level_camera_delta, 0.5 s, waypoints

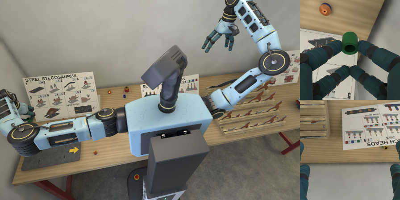R 363 390 738, 0 100 0, -98 0 -21, 112, tips 19 -66 131, 19 66 131, -19 66 131, -19 -66 131. L -660 747 533, -12 96 27, -91 0 -41, 15, tips 19 15 131, 19 -16 131, -19 -6 128, -19 6 128. Base. Camera 922, 3 74 68, 100 -5 0

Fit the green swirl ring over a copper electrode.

R500500500500500500500 L531489501500613500485t500491497i500514495m500505498r500495498 B501500500
